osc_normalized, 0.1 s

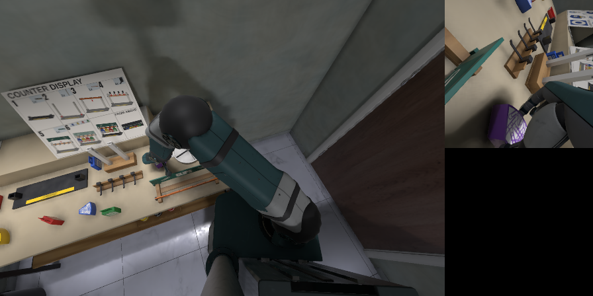R 340 503 34, 42 -8 -90, -9 99 -13, 30, tips 15 15 124, 15 76 126, 6 45 63. Base. Head 2 62. Camera 4 176 804, 47 2 -88, 4 -100 0

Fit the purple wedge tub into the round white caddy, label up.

[-0.004, -0.002, 0.000, 0.019, -0.074, 0.079, 0.69, 0.000, 0.000, 0.000, 0.000, 0.000, 0.000, 0.000, 0.000, 0.000, 0.000, 0.000, 0.000, 0.000, 0.000]
